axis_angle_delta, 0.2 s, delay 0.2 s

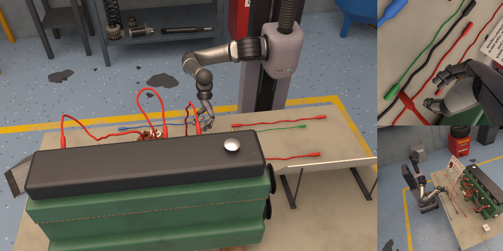R 365 -418 79, 38 -63 -68, 50 76 -42, 26, tips 12 20 105, 20 59 105, 5 59 105, -8 34 56. Base. Camera 1337 -509 1102, -69 3 -72, 9 100 -4

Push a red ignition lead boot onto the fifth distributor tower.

position: -0.1 -2.5 -0.4; rotation: 0.94 -0.31 0.12 12.3; gripper: 2.6; thumb: 0.0 0.0 0.0; index: 0.0 0.0 0.0; middle: 0.0 0.0 0.0; ring: 0.0 0.0 0.0
base: 0.0 0.0 0.0
